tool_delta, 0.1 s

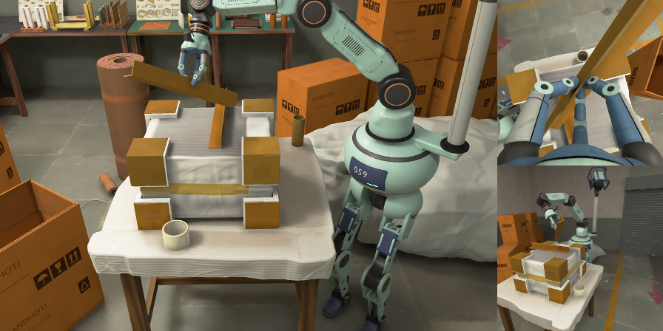R -183 536 1324, -15 80 -58, -74 30 60, 0, tips 0 -10 146, 5 4 146, -5 3 146. Base. Camera 884, -1 54 84, 100 1 0

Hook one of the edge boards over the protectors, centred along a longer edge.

R515470536518507522519t500520488i476486480m524486479 B500500500
